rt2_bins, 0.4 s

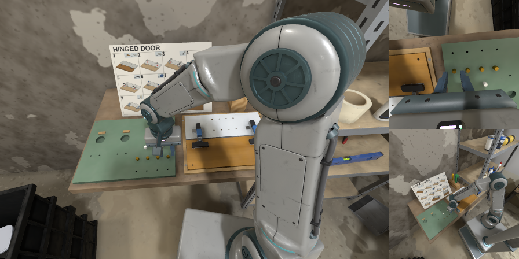R 327 315 37, 0 0 -100, -24 97 0, 30. Base. Camera -1 162 587, 63 10 -77, 16 -99 0

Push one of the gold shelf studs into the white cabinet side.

0 129 128 120 128 128 128 186 128 128 128
